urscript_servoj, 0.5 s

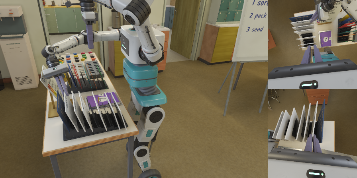R joints 92 -6 -101 39 -45 74 -52, 523 141 996, -24 53 -81, 97 6 -25, 4. L joints 150 31 -111 94 -40 101 -118, 361 146 1267, 0 0 -100, 6 -100 0, 14. Torso joints 399. Base. Camera 425 1107 1540, -26 -83 -49, -96 29 3
servoj([1.6063, -0.1054, -1.7642, 0.6721, -0.7856, 1.2987, -0.9063]) # right
rq_move(246) # right
servoj([2.6102, 0.5467, -1.9357, 1.6480, -0.7042, 1.7544, -2.0652]) # left
rq_move(228) # left
set_torso([0.399])
set_base([0.000, 0.000, 0.0000])

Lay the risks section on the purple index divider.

servoj([1.6526, -0.0982, -1.7120, 0.6197, -0.7549, 1.3674, -0.9154]) # right
rq_move(254) # right
servoj([2.6095, 0.5440, -1.9356, 1.6459, -0.7039, 1.7545, -2.0651]) # left
set_base([0.000, 0.000, -0.0002])
